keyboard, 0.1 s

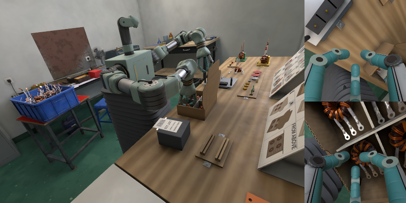R 143 429 750, 3 96 27, -8 27 -96, 23, tips 0 -20 146, 15 9 145, -19 11 146. L 332 320 983, 15 93 -33, 54 -35 -77, 25, tips 0 20 147, 18 -10 146, -18 -10 147. Base. Camera 472, -7 46 89, 99 16 0

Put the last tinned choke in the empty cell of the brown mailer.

R> r14
